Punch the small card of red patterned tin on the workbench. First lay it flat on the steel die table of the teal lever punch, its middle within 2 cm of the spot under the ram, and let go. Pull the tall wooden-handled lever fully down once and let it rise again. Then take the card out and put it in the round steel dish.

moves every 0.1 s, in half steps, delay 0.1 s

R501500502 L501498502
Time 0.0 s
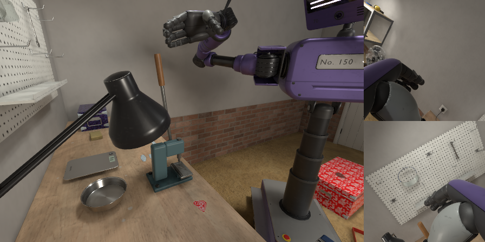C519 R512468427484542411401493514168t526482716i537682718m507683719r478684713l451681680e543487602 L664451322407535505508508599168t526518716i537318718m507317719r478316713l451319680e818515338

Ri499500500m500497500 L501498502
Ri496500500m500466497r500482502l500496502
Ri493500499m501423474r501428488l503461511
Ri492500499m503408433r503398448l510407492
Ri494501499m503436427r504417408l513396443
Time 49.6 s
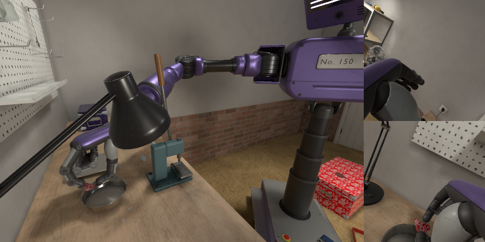C519 R422597361488593465423469445014t529553696i530610698m511578611r482575599l462573590e508502515 L665452322407535505508508599168t526519716i537318718m507317719r478316713l451319680e819515338

R508524500m500500503r500499503
R511534499
R511538499m500500502l501500501
R510534501
R508524502
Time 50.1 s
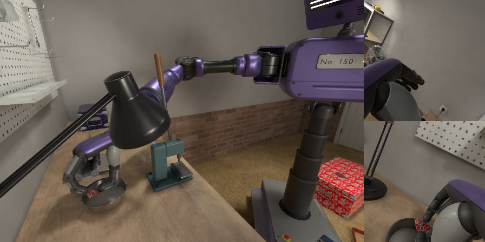C519 R424605360488593465423469444014t529554696i530610698m511577616r483573604l462571594e508505513 L665452322407535505508508599168t526519716i537318718m507317719r478316713l451319680e819515338

R507518504
R507514504
R504506501
hold
hold
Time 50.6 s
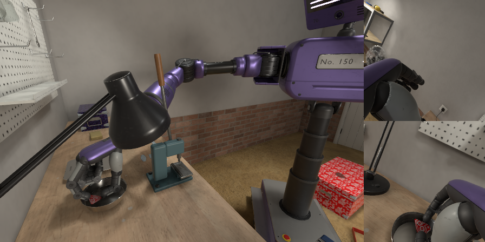C519 R425610360488593464423469445014t529554696i530610698m511577617r483573604l462571594e508507512 L665452322407535505508508599168t526519716i537318718m507317719r478316713l451319680e819515338

Rt500502500
Rt500501500i500499500
Rt500499500i500501500
Rt500497500i500503500
Rt500496500i500504500
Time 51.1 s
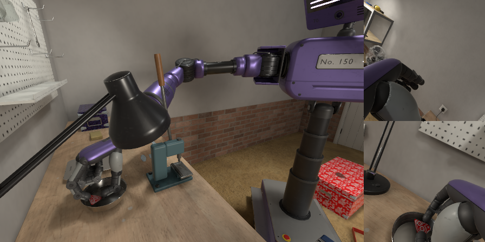C519 R425610360488593465423469445014t529554696i530610698m511577617r483573604l462571594e508507512 L665452322407535505508508599168t526519716i537318718m507317719r478316713l451319680e819515338

Rt500496500
Rt500496500
Ri499502500
Rt500497500
Rt500497500
hold
Rr501500500l499500500
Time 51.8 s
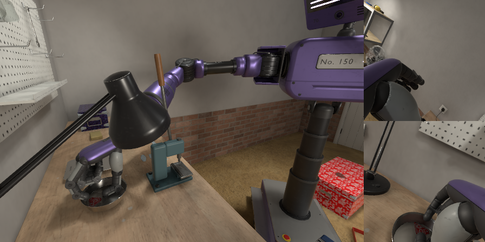C519 R425610360488593465423469445020t529549695i529614698m511577617r483573604l462571594e508507512 L665452322407535505508508599168t526519716i537318718m507317719r478316713l451319680e819515338

hold
Ri499502501
hold
R501498504t499498501r499500500l501500500
R496484505
R492466506
R488446511500502500500t500501500m500499503r500499502l501499502e500476473
R485440523501506498500i500499499m500499507r500499503l502498504e501476484
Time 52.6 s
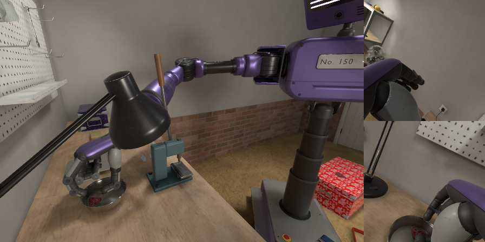C519 R424605361488593464423469445023t528547696i529616699m511577617r483573604l461571594e508506513 L664452322407535505508508599168t526519716i537318718m507317719r478316713l451319680e819515338

R477450554502516494500m500499509r500499503l501499507
R474474586504526489500t500501500m500500508r500499503l501499507
R473488603502530486500m500500504r500500503l500501504
R482494605503530484500m500500503r500500503l501500503
R493494605503530484500r500500504
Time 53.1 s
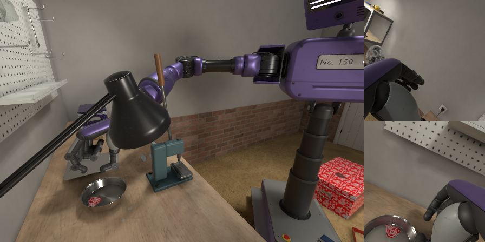C519 R417595380487594468410475463020t529549696i529615698m511576628r483572610l462569602e508502525 L664452322407535505508508599168t526519716i537318718m507317719r478316713l451319680e818516338

R501494599503528484500l501499502
R504496575502520486500r499500503
R504500547504512489500r500499503
R502502521
R502500507503500497500
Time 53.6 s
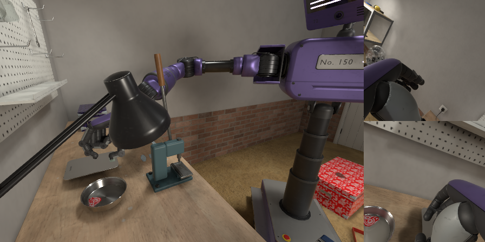C519 R418594400491595469403485483020t529549696i529615698m511576629r483571615l463568605e510503540 L665452322407535505508508599168t526519716i537318718m507317719r478316713l451319680e818516338

hold
hold
hold
hold
hold
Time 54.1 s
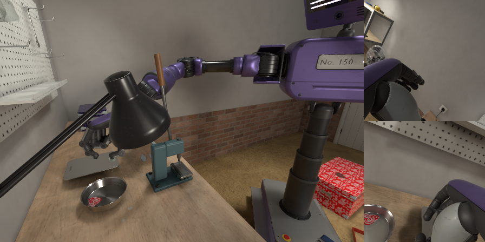C519 R418594400492595470403486482020t529549696i529615698m511576629r483571615l463568605e510503540 L665452322407535505508508599168t526519716i537318718m507317719r478316713l451319680e818516338

hold
hold
hold
hold
hold
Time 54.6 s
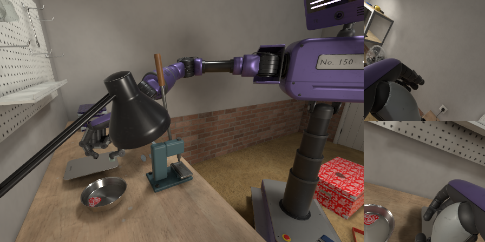C519 R418594400492595471403486482020t529549696i529615698m511576629r483571615l463568605e510503540 L665452322407535505508508599168t526519716i537318718m507317719r478316713l451319680e818516338

done
